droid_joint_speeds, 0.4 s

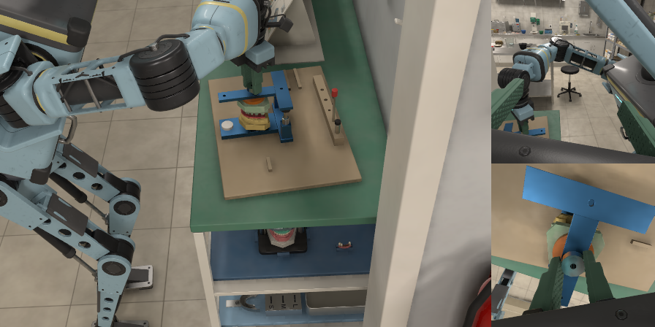R joints 136 23 -105 94 108 -83 -147, 506 -84 138, -1 -1 -100, 57 -82 0, 24. L joints 87 38 -1 111 -47 82 -26, 371 193 449, -14 -99 -7, -97 15 -18, 110. Torso joints 408. Camera 514 -1193 990, -3 71 -70, 100 -3 -6

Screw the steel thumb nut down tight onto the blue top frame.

[0.13, -0.03, -0.17, 0.01, 0.11, 0.14, 1.86, 1.00, 0.00, 0.00, 0.00, 0.00, 0.00, 0.00, 0.00, 0.00, 0.000]
